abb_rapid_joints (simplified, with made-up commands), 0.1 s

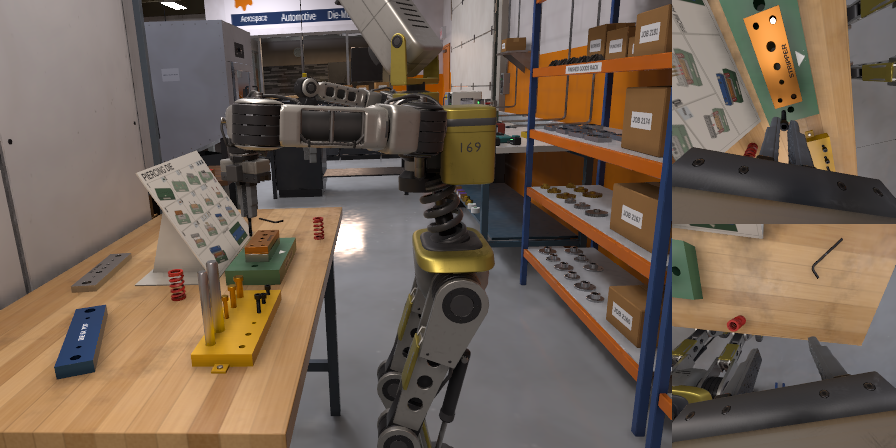R joints 129 85 -113 117 100 -103 12, 336 -385 1083, 0 0 -100, 34 -94 1, 66. L joints 96 25 -93 99 95 -89 -46, 427 60 1019, 0 1 -100, -87 49 0, 12. Torso joints 452. Base. Camera 128 1194 1283, 8 -96 -25, -100 -8 -4
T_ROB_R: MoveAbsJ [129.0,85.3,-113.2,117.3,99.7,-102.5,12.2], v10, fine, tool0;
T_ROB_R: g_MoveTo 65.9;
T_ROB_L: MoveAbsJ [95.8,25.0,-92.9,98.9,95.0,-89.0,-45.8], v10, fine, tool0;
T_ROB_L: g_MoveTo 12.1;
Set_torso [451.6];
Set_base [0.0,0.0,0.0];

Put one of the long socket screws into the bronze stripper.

T_ROB_R: MoveAbsJ [129.0,85.3,-113.1,117.3,99.8,-102.6,12.3], v10, fine, tool0;
T_ROB_L: MoveAbsJ [94.1,22.9,-93.5,97.3,93.1,-87.5,-45.4], v150, fine, tool0;
T_ROB_L: g_MoveTo 0.0;
